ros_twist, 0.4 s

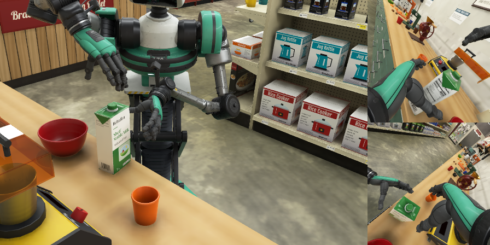R 585 -148 292, 0 0 -100, 49 87 0, 96, tips 15 -10 123, 21 105 124, 4 104 125, -12 105 122, -28 103 103. L 533 -88 138, 54 -81 -22, -83 -55 0, 96, tips 15 26 115, 21 -120 115, 3 -121 117, -13 -121 113, -28 -117 92. Camera 1513 -24 670, -88 9 -48, 7 100 5

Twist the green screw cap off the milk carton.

right_twist: {linear: {x: 0.000, y: 0.000, z: 0.000}, angular: {x: 0.00, y: 0.00, z: 0.00}}
right_gripper: {position: 0.096}
right_thumb: {thumb_x: 0.000, thumb_y: 0.000, thumb_z: 0.000}
right_index: {index_x: 0.000, index_y: 0.000, index_z: 0.000}
right_middle: {middle_x: 0.000, middle_y: 0.000, middle_z: 0.000}
right_ring: {ring_x: 0.000, ring_y: 0.000, ring_z: 0.000}
right_little: {little_x: 0.000, little_y: 0.000, little_z: 0.000}
left_twist: {linear: {x: 0.040, y: 0.015, z: 0.008}, angular: {x: -0.02, y: 0.00, z: -0.70}}
left_gripper: {position: 0.096}
left_thumb: {thumb_x: 0.000, thumb_y: 0.000, thumb_z: 0.000}
left_index: {index_x: 0.000, index_y: 0.000, index_z: 0.000}
left_middle: {middle_x: 0.000, middle_y: 0.000, middle_z: 0.000}
left_ring: {ring_x: 0.000, ring_y: 0.000, ring_z: 0.000}
left_little: {little_x: 0.000, little_y: 0.000, little_z: 0.000}
